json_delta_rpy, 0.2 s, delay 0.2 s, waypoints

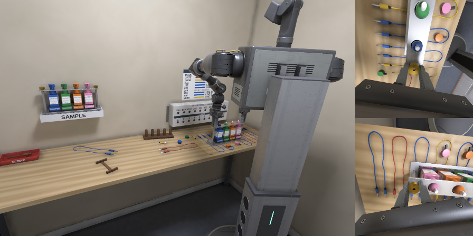R 643 -122 960, 0 -1 -100, -71 71 0, 25. L 512 150 960, -1 1 -100, -94 -35 0, 27. Base. Camera -852 495 1477, 94 -4 -33, -2 -100 5

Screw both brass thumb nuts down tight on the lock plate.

{"right": {"position": {"x": 1.6, "y": 3.3, "z": 0.7}, "rotation": {"roll": 0.2, "pitch": 0.0, "yaw": -31.7}, "grip": 0.00}, "left": {"position": {"x": 2.3, "y": -1.7, "z": 0.3}, "rotation": {"roll": -0.5, "pitch": -0.3, "yaw": -32.3}, "grip": 0.00}}
